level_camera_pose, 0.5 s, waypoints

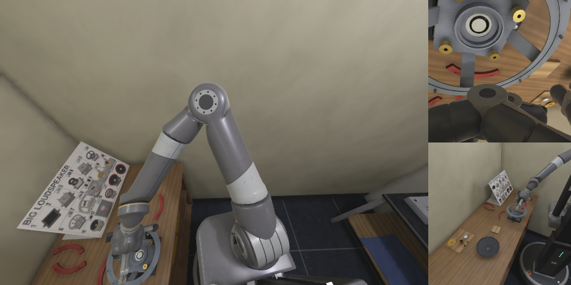R -351 714 33, -34 83 -44, 43 -28 -86, 21, tips 0 30 133, 30 -53 60, 0 74 179, -30 -54 58. Base. Camera 864, 0 75 66, 100 0 0
R412679258466583456543472414021t500500500i500500500m500500500r500500500 B500500500

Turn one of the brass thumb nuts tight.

R414678260475590463538474411032t500501492i500501500m500512499r500501500
